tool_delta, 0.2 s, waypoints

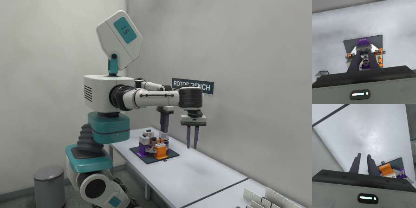R 205 410 1010, 0 100 0, -100 0 2, 25. L 64 396 1228, 0 100 -2, 53 -2 -85, 28. Base. Camera 1232, 1 18 98, 100 -3 0

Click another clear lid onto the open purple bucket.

R500500500 L499500503502502500490 B500500500
